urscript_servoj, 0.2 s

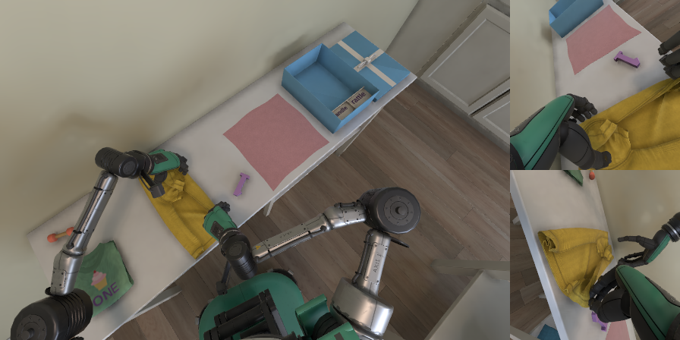R joints 128 51 -101 141 56 -79 47, 465 -95 53, 30 -36 -88, 77 64 0, 0, tips 15 45 122, 21 55 125, 4 53 124, -13 50 122, -27 52 109. L joints 114 16 -80 63 96 -81 -18, 637 7 81, -11 23 -97, -41 88 25, 69, tips 15 -5 124, 21 -89 125, 4 -89 125, -13 -89 122, -27 -88 110. Torso joints 106. Base. Camera 339 -132 759, 31 -15 -94, -42 -91 1
servoj([2.2326, 0.8850, -1.7542, 2.4666, 0.9711, -1.3748, 0.8163]) # right
rq_move(255) # right
set_thumb([0.015, 0.045, 0.122]) # right
set_index([0.021, 0.055, 0.125]) # right
set_middle([0.004, 0.053, 0.124]) # right
set_ring([-0.013, 0.050, 0.122]) # right
set_little([-0.027, 0.052, 0.109]) # right
servoj([1.9814, 0.2849, -1.4047, 1.1005, 1.6765, -1.4055, -0.3063]) # left
rq_move(71) # left
set_thumb([0.015, -0.005, 0.124]) # left
set_index([0.021, -0.089, 0.125]) # left
set_middle([0.004, -0.089, 0.125]) # left
set_ring([-0.013, -0.089, 0.122]) # left
set_little([-0.027, -0.088, 0.110]) # left
set_torso([0.106])
set_base([0.000, 0.000, 0.0000])

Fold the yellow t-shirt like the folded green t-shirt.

servoj([2.2450, 0.7540, -1.7793, 2.4682, 0.8973, -1.5033, 0.8820]) # right
set_thumb([0.016, 0.049, 0.121]) # right
set_index([0.021, 0.050, 0.123]) # right
set_middle([0.004, 0.054, 0.124]) # right
set_ring([-0.013, 0.051, 0.122]) # right
set_thumb([0.015, -0.004, 0.124]) # left
set_ring([-0.013, -0.090, 0.122]) # left
set_little([-0.028, -0.091, 0.108]) # left
